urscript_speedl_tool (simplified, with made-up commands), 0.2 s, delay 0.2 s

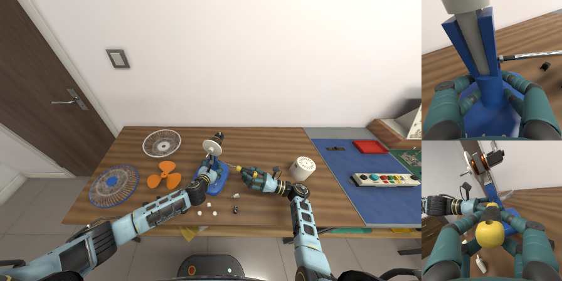R 154 573 322, -91 2 40, 38 39 84, 21, tips 19 -18 131, 19 19 130, -19 5 126, -19 -4 126. L 15 612 396, 32 46 83, 89 14 -42, 28, tips 18 20 130, 19 -25 130, -19 -23 130, -19 27 131. Base. Head 0 47. Camera 682, 0 73 68, 100 0 0

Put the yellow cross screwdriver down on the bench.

right: speedl(in_tool([0.007, -0.024, -0.100, -0.29, -0.35, 1.71]), a=5)
right: rq_move(241)
right: set_thumb([0.000, 0.000, 0.000])
right: set_index([0.000, 0.000, 0.000])
right: set_middle([0.000, 0.000, 0.000])
right: set_ring([0.000, 0.000, 0.000])
left: speedl(in_tool([0.000, 0.000, 0.000, 0.00, 0.00, 0.00]), a=5)
left: rq_move(223)
left: set_thumb([0.000, 0.000, 0.000])
left: set_index([0.000, 0.000, 0.000])
left: set_middle([0.000, 0.000, 0.000])
left: set_ring([0.000, 0.000, 0.000])
set_base([0.000, 0.000, 0.00])
set_head([0.00, 0.00])
